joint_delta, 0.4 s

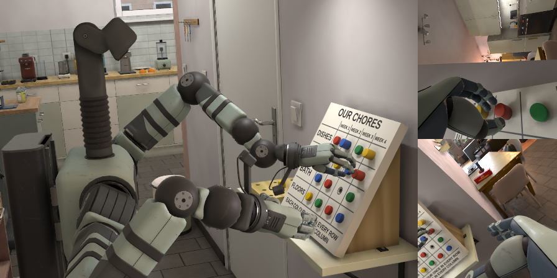R joints 150 106 76 123 67 -21 16, 413 -329 222, 33 93 -18, 82 -38 -43, 81, tips 13 -10 103, 18 89 104, 3 90 105, -11 90 102. L joints 132 7 51 99 20 46 -65, 630 -52 200, 86 8 -51, -40 72 -57, 20, tips 13 -21 104, 21 -53 105, 4 -55 105, -8 -36 47. Torso joints 652. Base. Camera 167 -1297 585, 11 97 -22, 99 -12 -6

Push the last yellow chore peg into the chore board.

R499502498500498501497500 L555637532649633477612514t500506500i500491500m501492500r500502508 T501
